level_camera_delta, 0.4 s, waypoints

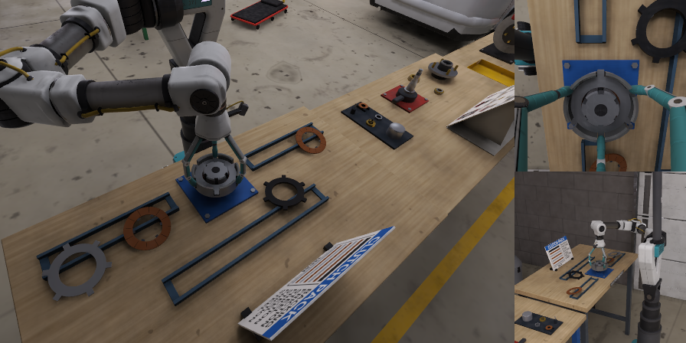R -68 552 467, 0 100 1, 13 1 -99, 114, tips 0 -61 199, 55 33 200, -55 34 199. Base. Camera 621, 6 76 65, 100 -8 0

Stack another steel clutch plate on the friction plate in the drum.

R500501500500500500485t500508501i488492500m514490500 B500500500
